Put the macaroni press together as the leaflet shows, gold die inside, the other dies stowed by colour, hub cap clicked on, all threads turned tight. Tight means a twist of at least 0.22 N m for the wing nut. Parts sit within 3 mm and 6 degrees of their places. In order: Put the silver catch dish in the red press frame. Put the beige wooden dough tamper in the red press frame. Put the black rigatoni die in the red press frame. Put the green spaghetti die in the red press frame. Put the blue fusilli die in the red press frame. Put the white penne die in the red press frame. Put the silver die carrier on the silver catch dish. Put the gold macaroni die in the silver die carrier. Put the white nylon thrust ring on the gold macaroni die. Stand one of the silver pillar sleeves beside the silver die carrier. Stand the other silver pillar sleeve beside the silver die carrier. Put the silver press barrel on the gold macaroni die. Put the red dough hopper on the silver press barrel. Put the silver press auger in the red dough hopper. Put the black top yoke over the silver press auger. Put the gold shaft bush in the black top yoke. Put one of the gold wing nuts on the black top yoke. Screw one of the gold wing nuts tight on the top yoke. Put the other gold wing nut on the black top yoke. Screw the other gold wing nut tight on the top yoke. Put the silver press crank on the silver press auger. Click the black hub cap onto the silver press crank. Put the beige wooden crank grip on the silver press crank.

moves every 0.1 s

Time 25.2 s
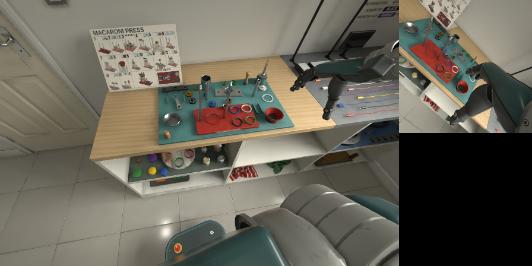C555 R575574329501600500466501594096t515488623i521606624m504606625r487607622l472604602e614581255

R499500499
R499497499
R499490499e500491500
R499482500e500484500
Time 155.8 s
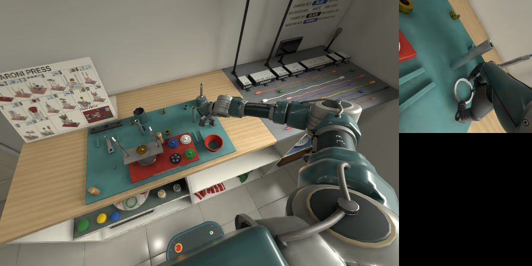C556 R509656380512599510436500577032t516515608i516580609m507544568r490540560l479540554e584579314

R500493498m500500497r500501497l500501498
R500484499
R499469498m500501497l500501498
R497457497t501505498i501495498r499501499e508480501
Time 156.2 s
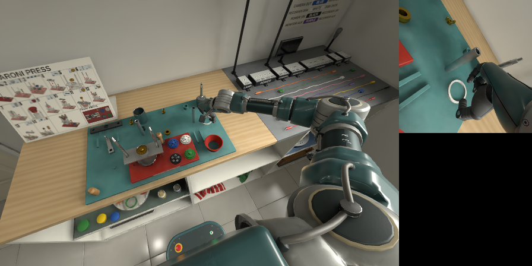C556 R509647380512599510436500577024t516520607i517574608m507544564r491541557l479541552e585576313

R495454495t500501499i500497499m500500510r499500509l500498508e506479502
R495471495t501502500i501495500r500499509
Rt500501501i500496501
Rt501504500i501496500r500500502
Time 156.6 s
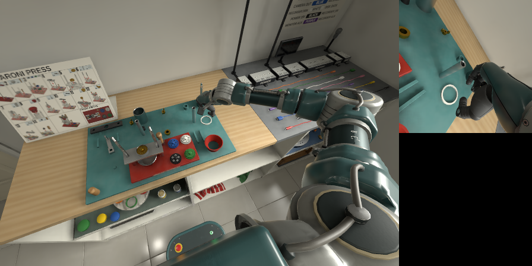C556 R508637379513599510436500577018t517523607i517568608m507544574r490540566l478539560e587571314

R500499499i500495500
Rt501504500i501495500
R499499498t500503500i500495500
Rt500503500i500495500
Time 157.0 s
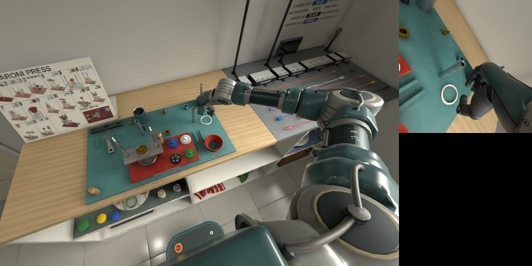C556 R508637378512599510436500577010t517528606i518562608m507544574r490540566l478539560e587570314

Rt500503500i500495500
Rt500504500i500495500
Rt500504500i500495500
Rt500504500i500495500
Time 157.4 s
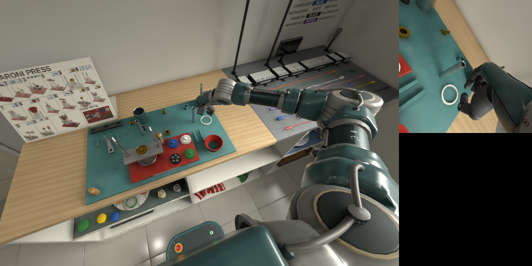C556 R508637378512599510436500577003t517532607i519556608m507544574r490540566l478539560e587571314

R500501499t500497500i499509500
R501506501t500490500i498516499
R501514502t499486500i498518499
R501523503t498485504i497518505
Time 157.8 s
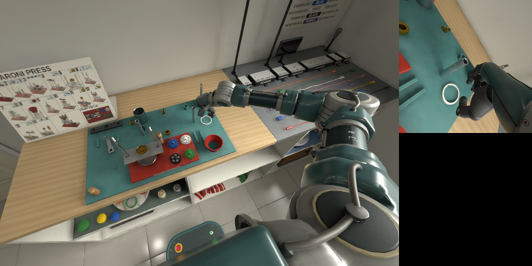C556 R508642379513599510436500577022t517521607i517572608m507544574r490540566l478539560e587572314

R501526503t497487507i498512507
R500523502i499509506
R500516500t499496503i500503503
R500507499t500498502
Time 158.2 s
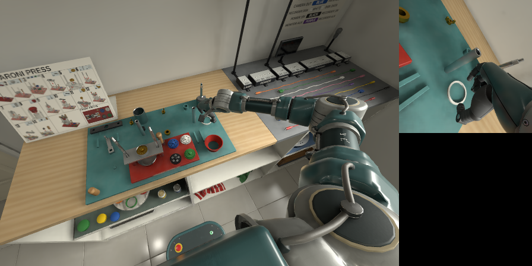C556 R509651381513599510436500577038t514511614i515584615m507544574r490540566l478539560e585576314

hold
Rt501499501
hold
R499501499
R499506499
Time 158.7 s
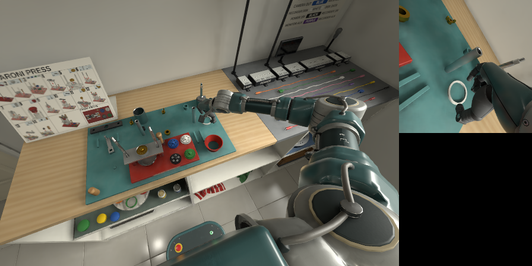C556 R509651381513599510436500577039t515510615i515583615m507544574r490540566l478539560e584576314

R499509498
R499509498
R500507499
R500506499
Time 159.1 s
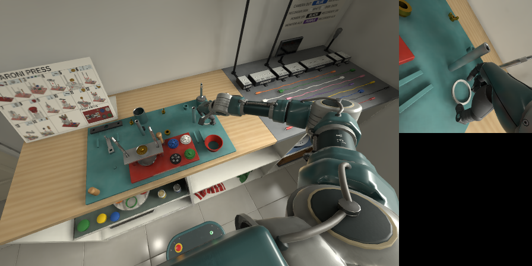C556 R509655381513599510436500577039t515510615i515583615m507544574r490540566l478539560e583578314

R500504499t500505493i500496493
R499502499i501495493
R499502499t501505494i501496494
Rt501504497i501496498
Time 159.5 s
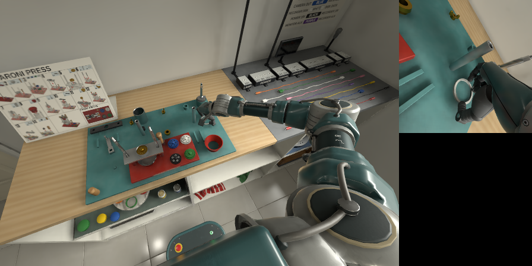C556 R509656381513599510436500577032t516515608i516579608m507544574r490540566l478539560e583579314

R500501498t500501500i500499500
Rt499503500i500496500m500500498r500500499l501500499
Rt500505499i501494499m500500497r500500497l501500497
Rt500505499m500500497
